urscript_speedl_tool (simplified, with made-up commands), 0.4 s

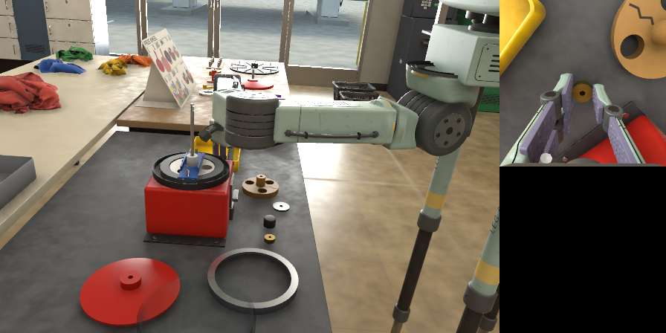R -44 512 1066, 0 100 0, 67 0 -74, 23. Base. Camera 554, 2 42 91, 100 -6 0

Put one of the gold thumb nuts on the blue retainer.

speedl(in_tool([-0.058, 0.022, -0.189, 0.01, 0.00, -0.26]), a=5)
rq_move(255)
set_base([0.000, 0.000, 0.000])
